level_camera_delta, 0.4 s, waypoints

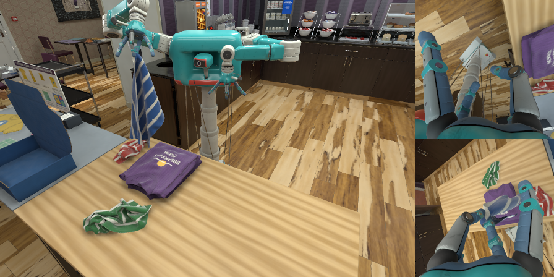R -301 199 935, -7 82 -57, 12 57 81, 0, tips 0 -8 125, 75 0 122, 0 5 127, -75 0 122. L 92 454 1106, 0 100 0, -14 0 -99, 32, tips 0 23 123, 93 0 112, 0 -23 123, -95 0 110. Base. Camera 1590, -1 55 84, 100 2 0

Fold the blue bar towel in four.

R501500500t500528479i501500500m500456464r500500500 L501500500500500501501t500500500i503500497m500500500r498500498 B520493624
